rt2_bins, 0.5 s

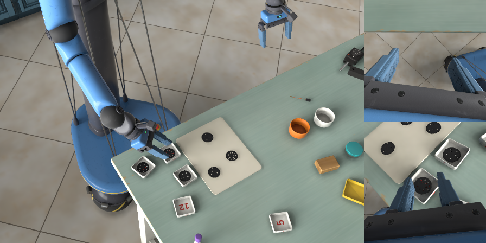R 453 -177 47, 62 41 -67, 56 -83 0, 45. L 467 402 150, 25 -3 -97, -44 -89 -9, 94. Base. Camera 989 -751 1342, -36 44 -82, 74 67 3

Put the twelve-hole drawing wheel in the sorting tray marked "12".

0 130 138 119 131 124 120 134 128 128 128 128 128 128 0 128 128 128
